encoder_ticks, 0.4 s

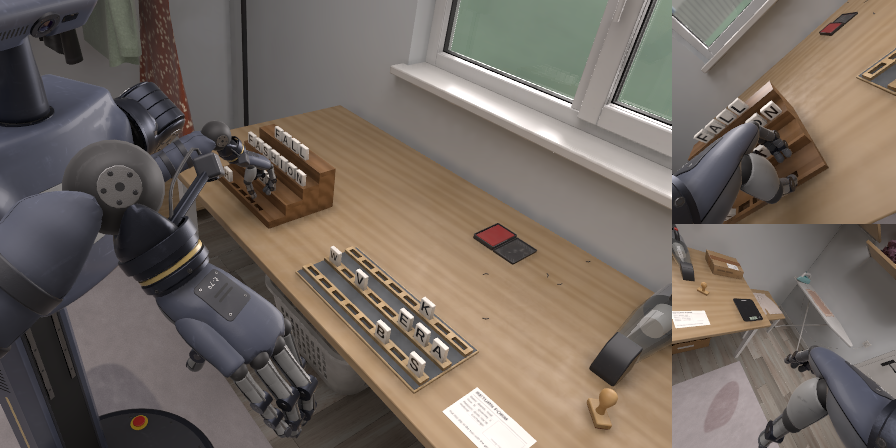R joints 102 50 -68 112 76 -98 58, 513 -203 1225, 0 0 -100, 100 0 0, 96, tips 15 -12 123, 21 106 124, 4 106 125, -13 107 122, -28 104 102. L joints -39 4 77 121 41 -69 1, 89 615 862, 3 4 -100, -52 -85 -5, 25, tips 15 -27 124, 23 -67 125, 6 -67 125, -10 -40 66, -21 -39 60. Torso joints 720. Base. Camera 680 -490 1646, -26 78 -58, 93 36 8
3208,2622,1279,3326,2918,930,2706,96,15,-12,123,21,106,124,4,106,125,-13,107,122,-28,104,102,1603,2093,2923,3420,2515,1268,2059,25,15,-27,124,23,-67,125,6,-67,125,-10,-40,66,-21,-39,60,720,0,0,2048

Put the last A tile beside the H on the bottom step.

3208,2621,1279,3325,2917,930,2706,96,15,-12,123,21,106,124,4,106,125,-13,107,122,-28,104,102,1701,2074,2785,3530,2322,1196,2168,25,15,-28,124,23,-66,125,6,-66,125,-10,-40,66,-21,-39,59,721,0,0,2048
